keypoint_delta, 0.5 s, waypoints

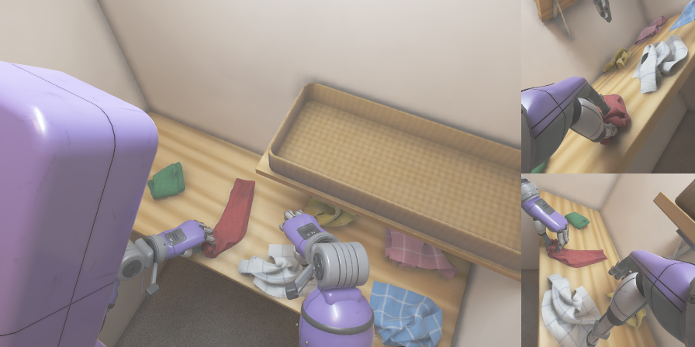R 36 785 258, 0 100 0, -40 0 92, 96, tips 15 -12 123, 21 106 124, 4 107 125, -13 107 122. L -183 925 318, 25 95 18, -78 30 -54, 2, tips 15 -37 124, 21 -57 125, 4 -52 126, -12 -49 122. Base. Camera 1748, -4 87 49, 100 5 0

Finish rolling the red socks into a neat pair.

R499500501503499499503500499t500500500i500500500m500500500r500500500 L537474526449506463443518460t506456474i499524488m501516491r500501500 B500500500
